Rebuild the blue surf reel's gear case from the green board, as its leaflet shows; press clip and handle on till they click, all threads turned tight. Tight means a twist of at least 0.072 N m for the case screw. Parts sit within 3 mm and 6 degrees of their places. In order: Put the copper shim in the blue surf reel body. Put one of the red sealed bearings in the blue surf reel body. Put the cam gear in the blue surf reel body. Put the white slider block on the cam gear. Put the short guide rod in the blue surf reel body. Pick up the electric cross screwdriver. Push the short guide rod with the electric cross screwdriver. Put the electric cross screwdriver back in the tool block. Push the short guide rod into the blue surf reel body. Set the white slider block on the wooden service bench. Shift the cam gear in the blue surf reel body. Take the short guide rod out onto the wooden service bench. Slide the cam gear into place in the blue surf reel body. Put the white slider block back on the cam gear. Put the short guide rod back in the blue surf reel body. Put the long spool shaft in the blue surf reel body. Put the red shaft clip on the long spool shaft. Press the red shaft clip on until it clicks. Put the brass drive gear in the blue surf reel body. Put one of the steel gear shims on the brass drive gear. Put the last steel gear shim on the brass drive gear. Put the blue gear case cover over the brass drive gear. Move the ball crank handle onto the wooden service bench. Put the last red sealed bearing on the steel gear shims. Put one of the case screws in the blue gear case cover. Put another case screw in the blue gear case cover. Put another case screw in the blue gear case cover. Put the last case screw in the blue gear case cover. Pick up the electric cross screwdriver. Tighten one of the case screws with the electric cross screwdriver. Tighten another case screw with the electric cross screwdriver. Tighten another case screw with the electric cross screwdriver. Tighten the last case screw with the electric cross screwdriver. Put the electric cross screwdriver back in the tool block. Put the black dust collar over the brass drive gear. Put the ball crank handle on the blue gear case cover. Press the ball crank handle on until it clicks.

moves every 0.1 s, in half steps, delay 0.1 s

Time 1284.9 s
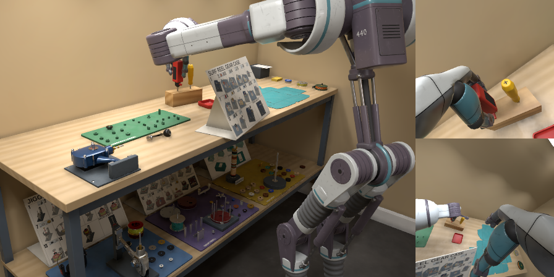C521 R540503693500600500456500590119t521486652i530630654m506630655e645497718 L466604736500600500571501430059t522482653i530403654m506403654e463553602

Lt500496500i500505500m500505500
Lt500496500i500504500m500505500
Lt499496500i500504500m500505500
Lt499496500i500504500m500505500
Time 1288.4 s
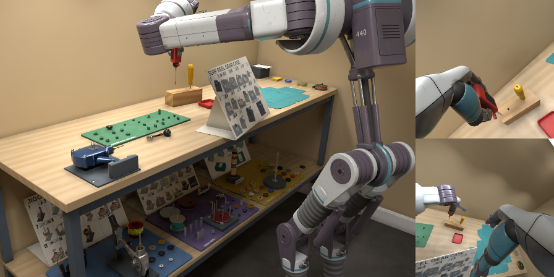C521 R540503693500600500456500590119t521486652i530630654m506630655e645497718 L463578724499600500559500419036t521471653i530415655m505414655e456542590

L476498395500524498500e473480379
L475498393500522498500e481478379
L475498393500522498500e487476380
L476498397500520498500e493472387
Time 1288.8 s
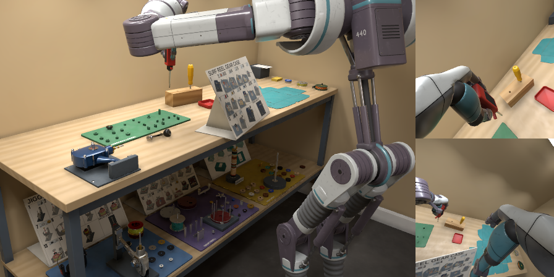C521 R540503693499600500456500590119t521486652i530630654m506630655e645497718 L458578702500600501544501410036t521471653i530415655m505414655e450538565

L476500399498520498500
L474498397500520498500
L473500391500520498500
L475500393498520498500
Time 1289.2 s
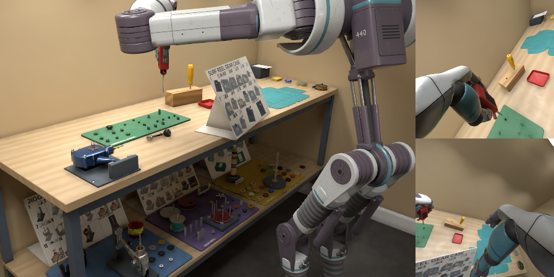C521 R540503693499600500456500590119t521486652i530630654m506630655e644497718 L453578680500600501530501405036t521471653i530415655m505414655e450532540

L476498399500520498500
L475500399500520498500i499522493m501513496
L473502393498518498500
L474500395498518498500
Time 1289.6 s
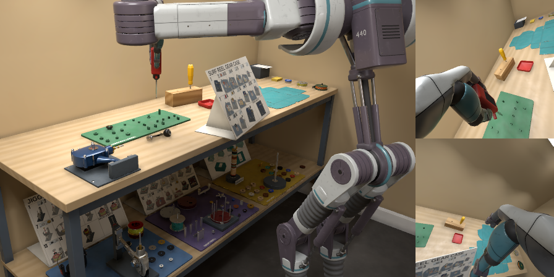C521 R540503693500600500456500590119t521486652i530630654m506630655e644497718 L448579658500600501515501401036t521471653i530415655m506414655e454523517

L476500397500520498500
L476500395500520498500
L473500393500520498500
L474500395498518498500e542464433
